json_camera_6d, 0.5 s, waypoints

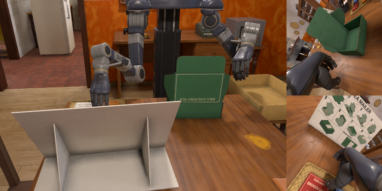R -156 50 990, 0 91 42, 6 42 -90, 74, tips 15 2 124, 21 91 125, 4 91 125, -13 91 122, -27 90 109. L 451 -87 1102, 13 97 19, 70 -23 67, 30, tips 15 -24 124, 21 -69 125, 4 -70 125, -13 -70 121, -27 -72 109. Base. Camera 1304, 0 -90 -43
{"right": {"position": [-0.156, 0.050, 0.990], "rotation": [0.998, -0.031, 0.057, 0.065, 0.423, -0.904], "gripper": 0.074, "thumb": [0.015, 0.002, 0.124], "index": [0.021, 0.091, 0.125], "middle": [0.004, 0.091, 0.125], "ring": [-0.013, 0.091, 0.122], "little": [-0.027, 0.090, 0.109]}, "left": {"position": [0.451, -0.087, 1.102], "rotation": [-0.700, -0.046, 0.713, 0.702, -0.226, 0.675], "gripper": 0.030, "thumb": [0.015, -0.024, 0.124], "index": [0.021, -0.069, 0.125], "middle": [0.004, -0.070, 0.125], "ring": [-0.013, -0.070, 0.121], "little": [-0.027, -0.072, 0.109]}, "base": [0.000, 0.000, 0.000]}

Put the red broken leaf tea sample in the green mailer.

{"right": {"position": [-0.156, 0.046, 0.993], "rotation": [0.998, -0.030, 0.057, 0.065, 0.420, -0.905], "gripper": 0.073, "thumb": [0.015, 0.003, 0.124], "index": [0.021, 0.091, 0.125], "middle": [0.004, 0.091, 0.125], "ring": [-0.013, 0.091, 0.122], "little": [-0.028, 0.093, 0.108]}, "left": {"position": [0.451, -0.090, 1.105], "rotation": [-0.700, -0.043, 0.713, 0.703, -0.224, 0.675], "gripper": 0.030, "thumb": [0.015, -0.024, 0.124], "index": [0.021, -0.070, 0.125], "middle": [0.004, -0.070, 0.125], "ring": [-0.013, -0.070, 0.121], "little": [-0.027, -0.072, 0.109]}, "base": [-0.060, 0.007, 0.000]}
